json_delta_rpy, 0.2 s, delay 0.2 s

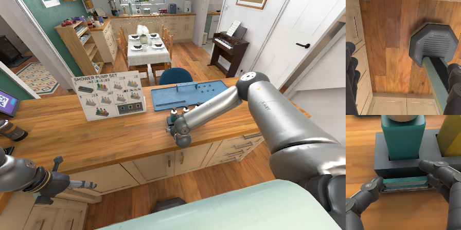R 561 -129 976, 77 -4 -63, -1 -100 5, 59, tips 0 -36 145, 23 30 146, 0 40 147, -23 89 140. L 299 362 1038, 0 0 -100, 0 -100 0, 126, tips 0 76 145, 23 -74 147, 0 -74 147, -23 -74 147. Base. Camera 131 -15 1589, 65 -15 -75, -22 -98 0

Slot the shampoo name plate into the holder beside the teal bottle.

{"right": {"grip": 0.50, "thumb": {"thumb_x": 0.0, "thumb_y": -1.7, "thumb_z": 0.0}, "index": {"index_x": 0.0, "index_y": 1.5, "index_z": -0.1}, "middle": {"middle_x": 0.0, "middle_y": 1.2, "middle_z": -0.4}}}
